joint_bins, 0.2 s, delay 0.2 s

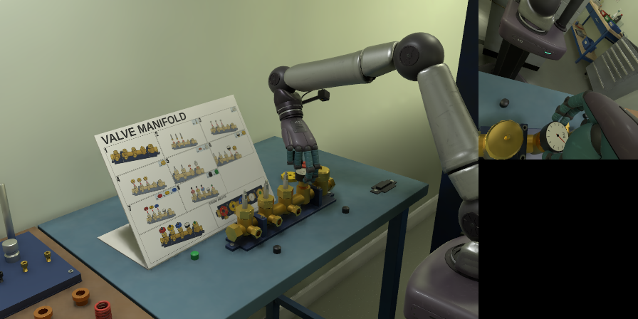R joints 14 39 20 70 7 105 -147, 500 19 104, 0 0 -100, -88 47 0, 44, tips 15 17 124, 24 76 125, 6 76 125, -10 40 66, -22 39 60. Torso joints 604. Base. Camera -217 966 632, 65 -65 -38, -71 -70 -1

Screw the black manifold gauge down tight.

128 128 128 128 128 128 128 62 128 135 127 128 127 128 128 125 127 128 128 127 128 128 127 128 128 128 128
